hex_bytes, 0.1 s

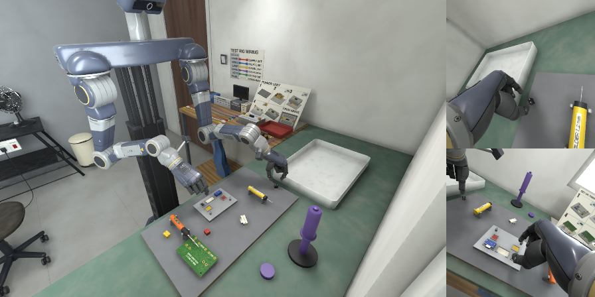R -94 537 580, 31 95 4, 71 -20 -68, 18, tips 15 24 124, 14 70 126, 7 43 74, -10 41 65, -22 40 58. L 218 563 680, 5 100 -1, -100 5 5, 17, tips 15 -24 124, 15 -68 125, 6 -43 75, -10 -40 66, -21 -39 60. Base. Camera 631, -1 52 86, 100 2 0

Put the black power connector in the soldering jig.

6E37D77867B4793783D118008008008008008008008008008008008008008008008057FC8237E57F67E9FBC8017ED7FA800800800800800800800800800800800800800800800
